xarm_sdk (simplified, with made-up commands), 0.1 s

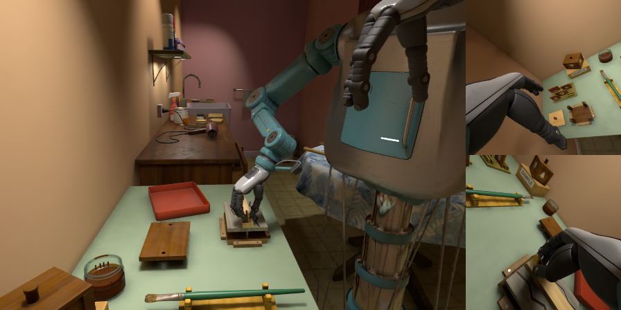R 367 -184 885, 0 0 -100, 100 -9 0, 9, tips 16 34 124, 24 59 125, 6 57 125. L 445 247 1254, 0 0 -100, -100 0 0, 96, tips 15 12 123, 21 -106 124, 4 -106 125. Base. Camera 766 469 1279, -46 -85 -28, -88 47 1
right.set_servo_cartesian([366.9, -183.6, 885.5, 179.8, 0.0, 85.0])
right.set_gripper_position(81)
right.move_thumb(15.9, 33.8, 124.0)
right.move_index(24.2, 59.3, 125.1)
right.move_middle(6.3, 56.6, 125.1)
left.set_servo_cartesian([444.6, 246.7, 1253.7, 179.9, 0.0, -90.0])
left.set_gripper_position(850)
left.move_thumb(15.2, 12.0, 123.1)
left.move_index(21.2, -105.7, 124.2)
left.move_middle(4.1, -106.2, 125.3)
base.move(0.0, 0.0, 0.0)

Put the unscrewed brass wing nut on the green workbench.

right.set_servo_cartesian([366.9, -183.6, 889.5, 179.8, 0.0, 85.0])
right.set_gripper_position(0)
right.move_thumb(16.4, 40.4, 122.5)
right.move_index(23.1, 57.1, 124.4)
right.move_middle(6.2, 53.7, 123.9)
left.set_servo_cartesian([444.4, 246.7, 1253.4, 179.9, 0.0, -90.0])
base.move(-0.2, 0.1, 0.0)
